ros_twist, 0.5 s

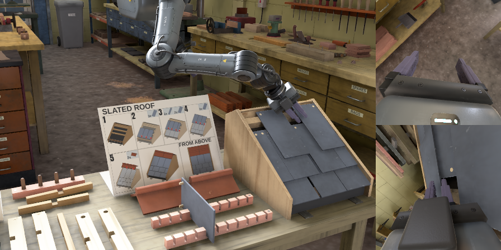R 309 -666 214, 71 -13 -70, -61 39 -69, 18. L 428 382 140, 55 -38 -74, -75 -61 -25, 94. Base. Camera -597 -1732 671, 39 85 -35, 91 -41 1

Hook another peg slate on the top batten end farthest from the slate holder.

right_twist: {linear: {x: -0.021, y: -0.003, z: 0.001}, angular: {x: 0.00, y: 0.30, z: 0.16}}
right_gripper: {position: 0.016}
left_twist: {linear: {x: 0.000, y: 0.000, z: 0.000}, angular: {x: 0.00, y: 0.00, z: 0.00}}
left_gripper: {position: 0.094}
cmd_vel: {linear: {x: 0.000, y: 0.000}, angular: {z: 0.000}}
